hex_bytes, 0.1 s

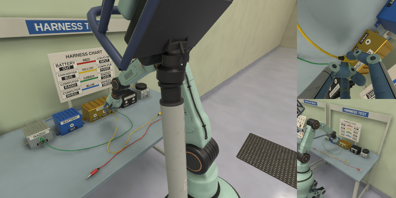R -230 530 837, -37 88 31, -66 -48 58, 19, tips 0 28 101, 12 1 142, -12 1 142. Base. Camera 638, 1 46 89, 100 -2 0

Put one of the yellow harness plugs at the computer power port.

77783E8217F87F5817F7A800800800800800800800800800800800800
